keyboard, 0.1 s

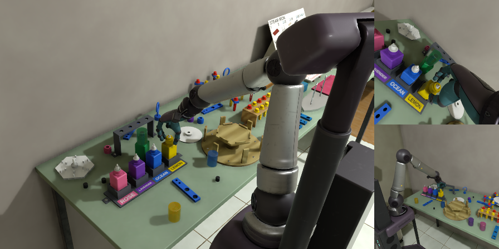R -23 772 1043, 2 100 -1, -84 2 54, 37, tips 15 21 125, 23 73 126, 7 73 125, -10 41 66, -21 39 59. Base. Camera 880, 3 56 83, 100 -5 0

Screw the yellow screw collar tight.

> q9 x1
